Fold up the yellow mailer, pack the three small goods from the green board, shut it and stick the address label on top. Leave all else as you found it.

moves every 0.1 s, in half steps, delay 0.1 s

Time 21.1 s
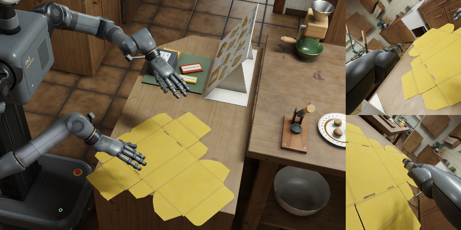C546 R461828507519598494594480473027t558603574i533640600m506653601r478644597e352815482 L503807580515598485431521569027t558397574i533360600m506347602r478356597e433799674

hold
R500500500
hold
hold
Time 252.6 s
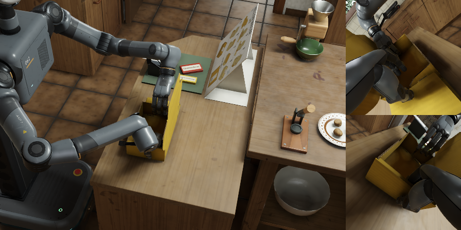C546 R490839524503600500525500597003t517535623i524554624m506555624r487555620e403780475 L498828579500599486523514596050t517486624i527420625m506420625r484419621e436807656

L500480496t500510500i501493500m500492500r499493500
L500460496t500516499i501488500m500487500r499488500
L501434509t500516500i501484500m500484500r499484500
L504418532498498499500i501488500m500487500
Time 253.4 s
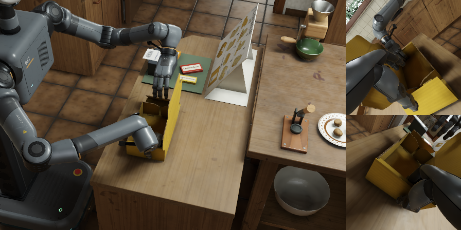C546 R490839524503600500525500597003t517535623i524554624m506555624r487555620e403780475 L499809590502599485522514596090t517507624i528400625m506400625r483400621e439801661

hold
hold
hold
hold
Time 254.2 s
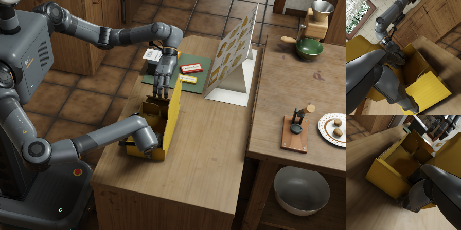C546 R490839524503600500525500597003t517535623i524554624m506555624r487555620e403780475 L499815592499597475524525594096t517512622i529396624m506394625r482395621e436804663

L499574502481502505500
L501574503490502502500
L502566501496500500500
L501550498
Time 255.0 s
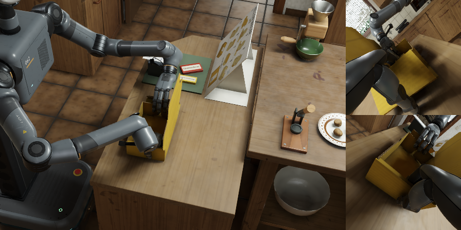C546 R490839524503600500525500597003t517535623i524554624m506555624r487555620e403780475 L498836589495592462524538589096t517513622i529396624m506393625r482393621e429813660

L497472481
L498470480
L497470477
L498472473t500499501
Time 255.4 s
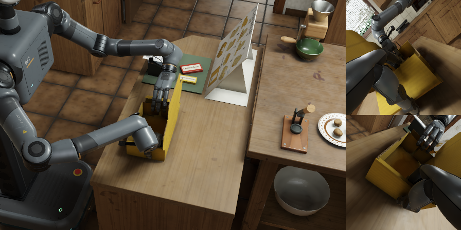C546 R490839524503600500525500597003t517535623i524554624m506555624r487555620e403780475 L498831586496593462524537589096t517514621i529393623m506393625r482393621e430812659

L499476471502500501500t500498501i500501500
L498480469503500499500
L496486468503500499500
L496490468504500500500t500497501
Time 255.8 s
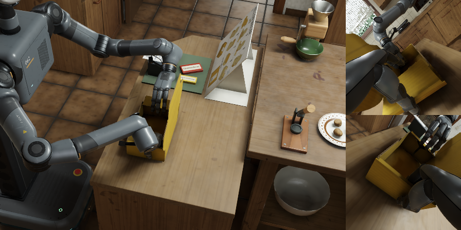C546 R490839524503600500525500597003t517535623i524554624m506555624r487555620e403780474 L497825579496593464525536590096t517514621i529398625m506393625r482393621e432811656

L498494469
L497496471t499497501
L499498482
L501500494
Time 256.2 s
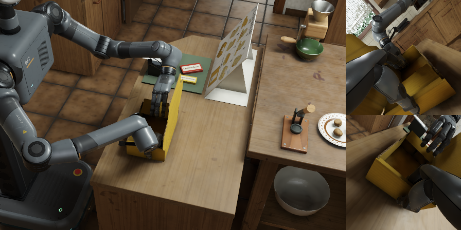C546 R490839524503600500525500597003t517535623i524554624m506555624r487555620e403780474 L497824573496594466524534591096t517513622i529398625m506393625r482393621e434810653

hold
hold
L503504497500502500500t500499500i500503500m500506500r500505500
L505506493i499509500m500511500r501511500
L504504495t500499500i499509499m500511500r501511500
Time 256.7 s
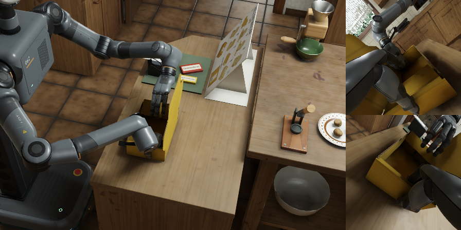C546 R490839524503600500525500597003t517535623i524554624m506555624r487555620e403780474 L497824573496594466525534591096t517513622i528400625m506394625r482395621e434810652

Ri498473485m500494497r500497499 L504504502502500501500t500499500m500511500r501511500
L502504505i499506499m500512500r501511500
L502502505503500499500i499510500m500512500r501511500
L503502503503500499500t499491502i500501500m500499500r500505500
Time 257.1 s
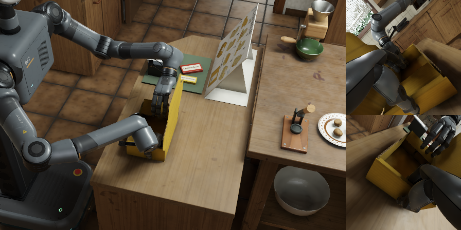C546 R490839524503600500525500597003t517535623i524554624m506555624r487555620e403780474 L498825573496594467525533591086t517513621i527410625m506410625r484410621e435809652

L503504503504500500500t500481504i500502500m500498500
L502504505504500500500t500467504i499509500m500502500
L503502503505500498500t501456499i499519498m500509498
L501502503505500498500t502460496i499518498m500509498
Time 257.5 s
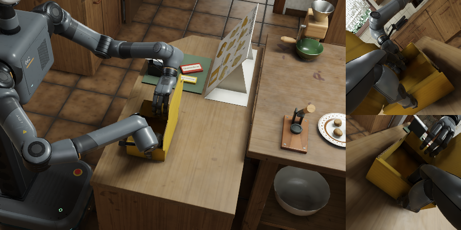C546 R490839524503600500525500597003t517535623i524554624m506555624r487555620e403780474 L498825574496595469525531592066t517498625i527418625m506413625r484415621e435809653

R500502504 L499504497504500500500t502464491i499516496m500512498r500502500
L498506495504502500500t503462485i499519495m500518498r501507500
L499506493505502498500t499508498i501485502m500499501r501506500
Ri498476486m500497499 L499506491505500498500t499517500i502476503m500491502r500502500
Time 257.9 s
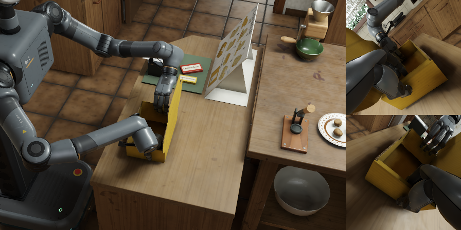C546 R490839523503600499525500597003t517533624i524552624m506553624r487554620e403780474 L499826577498597474525525593022t518472623i525439622m506429622r484418621e436808653

L501506492505500498500t499521501i502474502
Rt506539481 L502506501507500499500t499512500i501493500
L502506505508500497500i500503500
Ri498475485m500495497 L503506503510500498500
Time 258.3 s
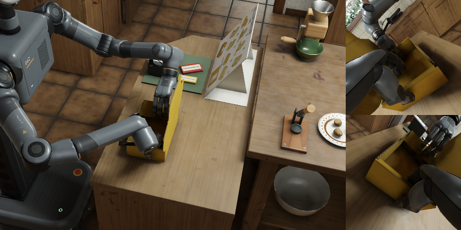C546 R490839524504600499525500597003t517534623i524553624m506554624r487554620e403780474 L499827576499598479526520595059t517493623i527415625m506420624r484420621e437807653

L501504503510500498500t501489500i500502500m500502500r500503500
Lt501478499i500505500m500504500
Lt502469496i499511499m500508499
L500502500
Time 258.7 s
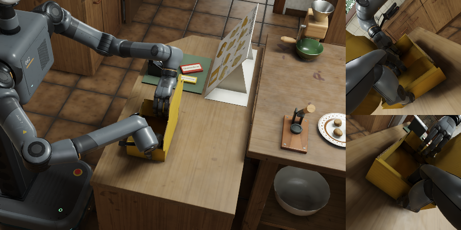C546 R490839524504600499525500597003t517534623i524553624m506554624r487554620e403780474 L499828577501599485526514596050t517487623i527420625m506421625r485422621e438806653

Lt501486498i499508499m500507499r500502500
Rt506537482m500495498 Lt500493499i500502500r501508500
Lt499497500i500499500m500502500
L500500496500500500500t500495499i500499500
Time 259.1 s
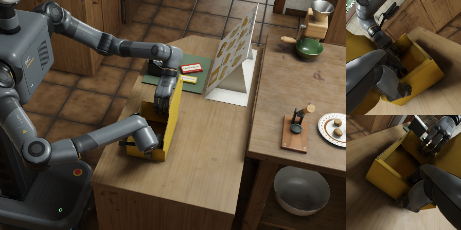C546 R490839524504600499525500597003t517534623i524553624m506554624r487554620e403780474 L500828578501599485526514596028t518474623i526429624m506430623r485425621e437806654

L501506498504500500500t501482495i500507498m500504499
L502510501506500501500t503468488i499515496m500508498
L506514501509500499500t504467486i499516495m500509497
L507518499507500499500t504468486i499516496m500510498r500501500
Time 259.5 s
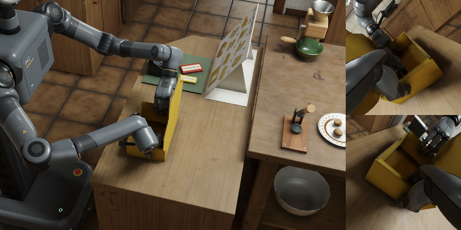C546 R490839524504600499525500597003t517534623i524553624m506554624r487554620e403780474 L500829579501599488525511596019t517469621i525434623m506434623r485431621e438806654

L509518495505500498500t503474488i499513496m500508498r501506500
L509516493505500498500t503477490i499512496m500507499r501507500
L512520497504500500500
L513524499504500500500t504475488m500508498r500504500
